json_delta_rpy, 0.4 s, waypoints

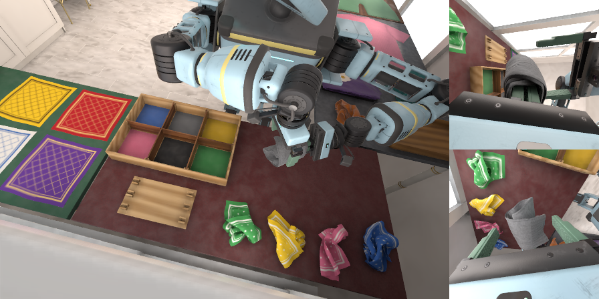R 448 89 330, -9 17 -98, -91 -43 0, 110. L 437 119 294, 44 -88 -18, -22 -30 93, 4. Base. Camera 785 -43 793, -51 -4 -86, -22 97 9

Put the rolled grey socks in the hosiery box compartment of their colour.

{"right": {"position": {"x": -3.9, "y": 7.3, "z": -42.1}}, "left": {"position": {"x": 0.0, "y": 0.0, "z": 0.1}, "rotation": {"roll": -0.1, "pitch": 0.1, "yaw": 0.0}, "grip": 0.00}}
